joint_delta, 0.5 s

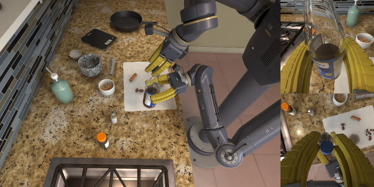R joints 113 -7 -95 68 -130 116 -123, 658 132 342, 41 -17 -90, -37 -93 0, 30. L joints 46 24 -54 125 124 120 19, 657 137 192, 95 15 -27, 16 -99 2, 62. Camera 758 575 788, -8 -59 -81, -100 9 4

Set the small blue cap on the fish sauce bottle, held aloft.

R496502503501503498502514 L505499500501498510490489
